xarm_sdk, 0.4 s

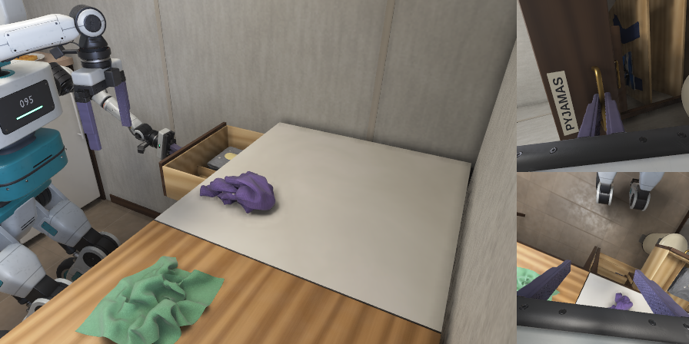R 470 -93 1021, 0 0 -100, 0 100 0, 128. L 452 399 674, 93 -27 -26, -25 7 -96, 10. Base. Camera 1023 -850 1417, -20 84 -51, 97 23 -1
right.set_servo_cartesian([470.2, -93.2, 1020.6, -180.0, -0.1, -180.0])
right.set_gripper_position(850)
left.set_servo_cartesian([452.0, 398.9, 673.6, -105.3, 0.0, -106.3])
left.set_gripper_position(65)
base.move(0.0, 0.0, 0.0)

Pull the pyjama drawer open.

right.set_servo_cartesian([469.1, -93.8, 1021.2, -180.0, 0.0, -180.0])
left.set_servo_cartesian([426.9, 407.4, 678.5, -104.8, -0.1, -106.2])
left.set_gripper_position(0)
